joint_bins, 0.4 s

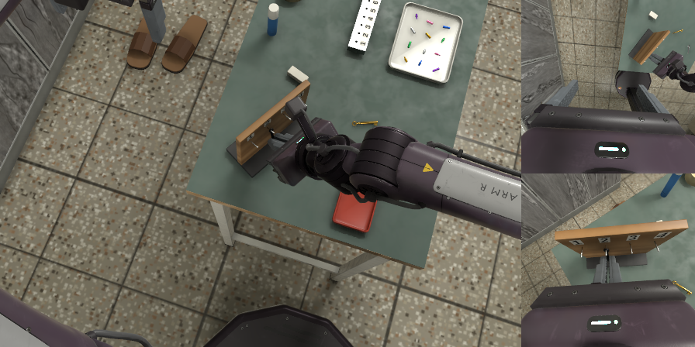R joints 89 1 -112 85 -34 -14 -70, 486 200 86, 29 52 -81, 87 -49 0, 4. L joints -15 144 15 87 -84 52 106, 457 412 410, 0 0 -100, 0 -100 0, 110. Torso joints 786. Camera 192 151 925, 26 7 -96, 31 -95 2

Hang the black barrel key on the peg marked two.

128 128 128 128 128 128 128 46 128 128 128 128 128 128 128 255 128
